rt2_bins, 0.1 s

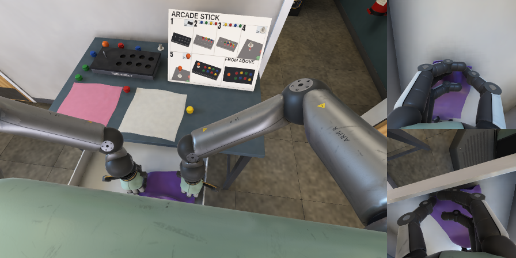R 285 37 726, 0 0 -100, -98 18 0, 32, tips 0 -40 145, 23 -14 125, 0 11 146, -23 -14 125. L 266 250 725, -1 0 -100, 98 20 -1, 18, tips 0 31 145, 23 14 124, 0 -5 144, -23 14 124. Base. Head 8 60. Camera 120 11 1476, 50 7 -87, 14 -99 0

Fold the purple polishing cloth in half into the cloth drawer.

0 128 128 128 128 128 128 187 128 128 128 128 128 128 128 128 128 128 128 128 128 128 128 128 128 128 255 128 123 128 128 128 128 128 128 128 128 128 128 128 128 128 128 128
